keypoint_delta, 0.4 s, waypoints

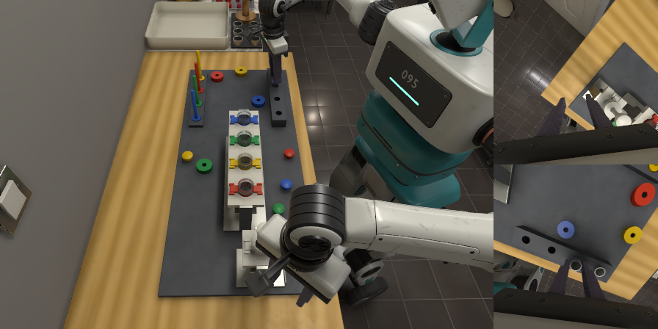R 115 693 926, 14 99 4, -28 0 96, 29. L 85 582 176, 0 100 0, -76 0 65, 50. Base. Camera 777, 1 79 61, 100 -2 0

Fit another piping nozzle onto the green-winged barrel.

R482445443499500504502500494 L500500500
